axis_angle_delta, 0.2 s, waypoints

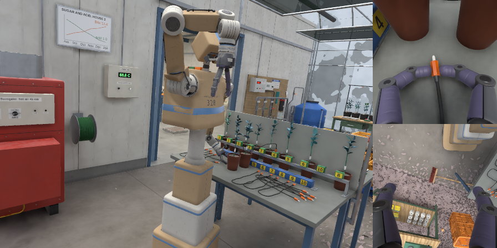R 274 -365 581, 0 0 -100, 0 100 0, 126, tips 0 -74 146, 0 74 147. L 52 494 3, 80 -14 -58, -17 -99 1, 10, tips 0 15 130, 0 -12 131. Base. Camera 648 -1255 625, -49 85 -18, 85 52 9

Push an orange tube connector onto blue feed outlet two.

right position: 0.0 0.0 0.0; rotation: -0.82 0.57 -0.03 0.1
left position: 0.0 0.0 -0.1; rotation: 0.68 0.64 -0.37 0.1; gripper: 0.0; thumb: 0.0 -1.5 -1.1; index: 0.0 2.4 -1.9
base: 0.0 0.0 0.0
